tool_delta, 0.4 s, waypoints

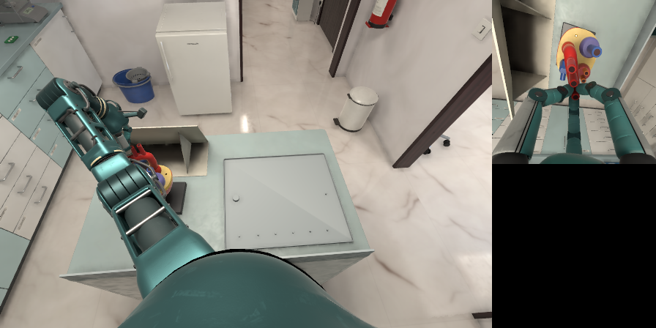R -371 555 452, -1 100 -6, -25 -6 -97, 7, tips 0 -10 151, 11 6 151, -11 6 151. Base. Head -5 54. Camera 1721, 0 81 58, 100 0 0

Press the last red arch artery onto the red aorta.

R501499506500500500514t500523485i469484476m530485477 B500500500 E501500
